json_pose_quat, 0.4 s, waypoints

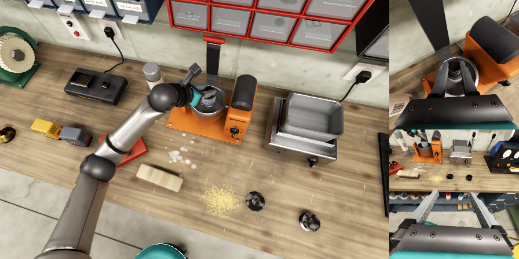R 348 -25 294, 40 73 -56, 88 -48 -1, 80. L 389 676 165, 60 47 -65, 61 -79 0, 27. Camera 305 282 728, 2 41 -91, 99 -15 -5
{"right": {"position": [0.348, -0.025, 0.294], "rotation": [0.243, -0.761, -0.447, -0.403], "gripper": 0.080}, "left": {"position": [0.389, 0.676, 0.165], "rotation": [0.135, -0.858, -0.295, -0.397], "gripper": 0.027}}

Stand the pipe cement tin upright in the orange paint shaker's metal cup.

{"right": {"position": [0.347, -0.025, 0.294]}, "left": {"position": [0.388, 0.672, 0.123], "gripper": 0.000}}
